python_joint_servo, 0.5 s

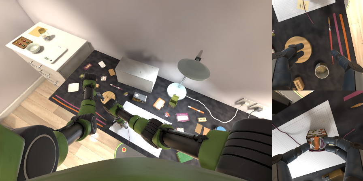R joints -52 21 49 7 -109 10, 325 116 57, 1 1 -100, 74 67 1, 33, tips 0 -27 129, 12 22 131, -12 25 130. L joints 10 17 64 -25 -110 -68, 472 310 109, -15 -23 -96, -65 75 -8, 73, tips 0 45 145, 12 -45 147, -12 -45 147. Torso joints 778. Base. Head 0 62. Camera 98 2 1015, 47 0 -88, 0 -100 0
right.servo_j([-0.914, 0.374, 0.849, 0.119, -1.895, 0.173])
right.gripper.move(0.033)
right.move_thumb(0.000, -0.027, 0.129)
right.move_index(0.012, 0.022, 0.131)
right.move_middle(-0.012, 0.025, 0.130)
left.servo_j([0.183, 0.296, 1.115, -0.438, -1.915, -1.189])
left.gripper.move(0.073)
left.move_thumb(0.000, 0.045, 0.145)
left.move_index(0.012, -0.045, 0.147)
left.move_middle(-0.012, -0.045, 0.147)
torso.move(0.778)
base.move(0.000, 0.000, 0.000)
head.move(-0.001, 1.081)

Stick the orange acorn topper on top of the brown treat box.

right.servo_j([-0.918, 0.310, 0.957, 0.120, -1.907, 0.179])
right.gripper.move(0.063)
right.move_thumb(0.000, -0.044, 0.144)
right.move_index(0.012, 0.042, 0.145)
right.move_middle(-0.012, 0.043, 0.145)
left.move_index(0.012, -0.044, 0.146)
left.move_middle(-0.012, -0.045, 0.146)
